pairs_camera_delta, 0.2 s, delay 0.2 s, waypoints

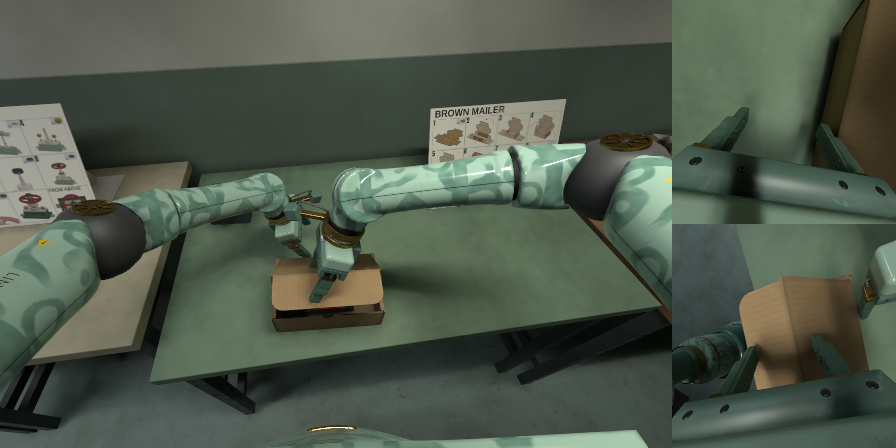R -39 105 548, -36 72 59, -7 -66 75, 71. L -79 36 750, 33 49 81, 6 85 -53, 90. Base. Camera 671, 0 -65 -76

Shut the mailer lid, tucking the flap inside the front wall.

R: position x=+0 y=+4 z=+5 rotation rx=+5.0 ry=+0.0 rz=+0.0 grip=-5 | L: position x=-2 y=+1 z=-1 rotation rx=+0.3 ry=+0.1 rz=-0.7 | base forward=+0 left=+0 turn_left=+0.0
